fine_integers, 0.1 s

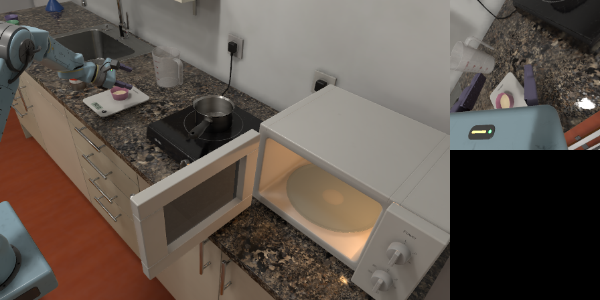R 659 259 157, 80 -33 -49, -53 -78 -33, 72. Base. Camera 132 -728 751, 56 54 -63, 72 -70 5
65889,25934,15747,25099,-10361,15787,7200,0,0,0

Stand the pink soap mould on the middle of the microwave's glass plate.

66255,30996,12711,26207,-6269,16291,7200,1,-1,0
